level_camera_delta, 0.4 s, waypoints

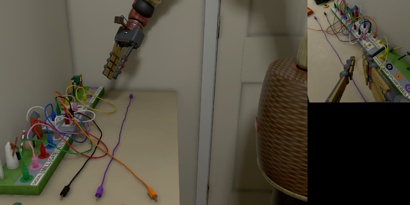R -149 293 1044, -40 74 -54, -81 0 59, 21. Base. Camera 433, 0 36 93, 100 1 0

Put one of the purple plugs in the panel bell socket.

R522503547538466479500 B500500500
